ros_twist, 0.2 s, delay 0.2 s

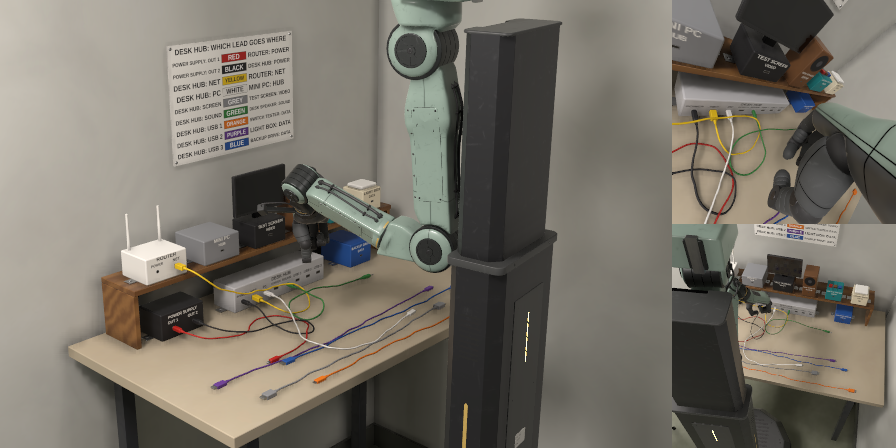R 428 -72 958, -7 -7 -100, 53 -85 3, 8, tips 22 37 129, 24 76 131, 8 52 90, -13 48 79. Base. Camera -889 1601 1760, 56 -76 -32, -80 -59 0

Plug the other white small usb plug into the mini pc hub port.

twist: {linear: {x: -0.027, y: -0.060, z: -0.052}, angular: {x: 0.06, y: -0.12, z: -0.66}}
gripper: {position: 0.008}
thumb: {thumb_x: 0.000, thumb_y: 0.000, thumb_z: 0.000}
index: {index_x: 0.000, index_y: 0.000, index_z: 0.000}
middle: {middle_x: 0.000, middle_y: 0.000, middle_z: 0.000}
ring: {ring_x: 0.000, ring_y: 0.000, ring_z: 0.000}
cmd_vel: {linear: {x: 0.000, y: 0.000}, angular: {z: 0.00}}
